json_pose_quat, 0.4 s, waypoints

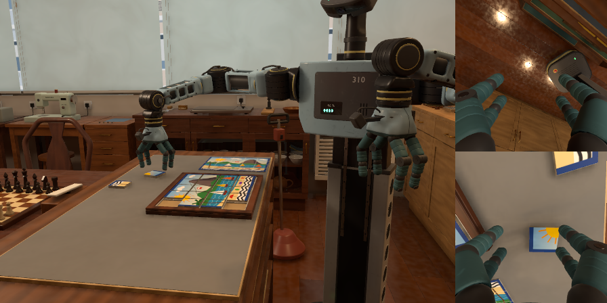R 317 -588 59, 0 1 -100, 12 -99 -1, 76, tips 19 -46 131, 19 46 131, -19 46 131, -19 -46 131. L 507 197 181, 0 0 -100, -59 -81 0, 75, tips 19 46 130, 19 -46 131, -19 -46 131, -19 46 131. Base. Camera 1269 332 397, -82 -53 -22, -54 84 -2
{"right": {"position": [0.317, -0.588, 0.059], "rotation": [0.004, -0.998, -0.062, 0.000], "gripper": 0.076, "thumb": [0.019, -0.046, 0.131], "index": [0.019, 0.046, 0.131], "middle": [-0.019, 0.046, 0.131], "ring": [-0.019, -0.046, 0.131]}, "left": {"position": [0.507, 0.197, 0.181], "rotation": [0.001, 0.951, -0.309, 0.000], "gripper": 0.075, "thumb": [0.019, 0.046, 0.130], "index": [0.019, -0.046, 0.131], "middle": [-0.019, -0.046, 0.131], "ring": [-0.019, 0.046, 0.131]}, "base": [0.000, 0.000, 0.000]}

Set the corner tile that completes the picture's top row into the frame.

{"right": {"position": [0.301, -0.614, 0.055], "rotation": [-0.001, -0.998, -0.055, 0.001]}, "left": {"position": [0.508, 0.198, 0.180], "rotation": [-0.003, 0.951, -0.309, 0.001], "ring": [-0.019, 0.047, 0.131]}, "base": [0.000, 0.000, 0.001]}
